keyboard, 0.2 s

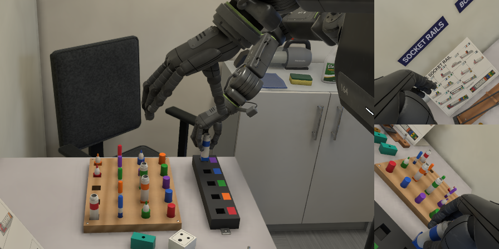R 97 602 1121, -1 100 0, -97 -1 -26, 16, tips 12 25 105, 20 53 105, 5 53 105, -8 34 53, -17 33 48. L 18 254 578, 0 100 0, 99 0 13, 81, tips 13 10 103, 18 -89 104, 3 -90 105, -11 -90 102, -24 -88 86. Base. Camera 720, 3 43 90, 100 -7 0

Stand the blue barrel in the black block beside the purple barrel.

R> d3 f18 w2 x15
